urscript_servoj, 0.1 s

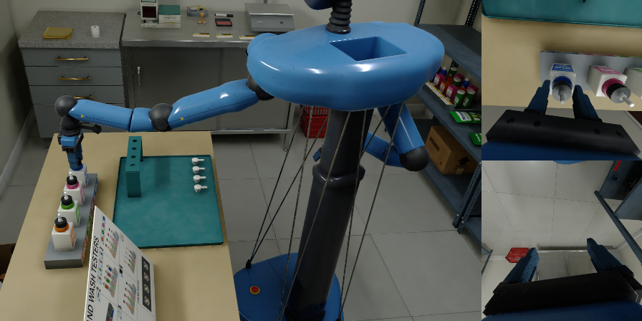R joints -4 -60 143 -3 -52 6, 211 -215 18, 52 0 -85, 0 100 0, 94. L joints 65 60 41 0 -101 0, 356 804 144, -1 0 -100, -90 43 0, 45. Torso joints 683. Base. Camera -1100 924 1160, 71 -39 -58, -43 -90 7
servoj([-0.0773, -1.0500, 2.4975, -0.0550, -0.9013, 0.1000]) # right
rq_move(0) # right
servoj([1.1306, 1.0415, 0.7156, -0.0050, -1.7598, -0.0052]) # left
rq_move(133) # left
set_torso([0.683])
set_base([0.000, 0.000, 0.0000])

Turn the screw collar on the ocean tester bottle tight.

servoj([1.1311, 1.0385, 0.7205, -0.0039, -1.7586, 0.4579]) # left
set_base([0.000, 0.000, -0.0002])
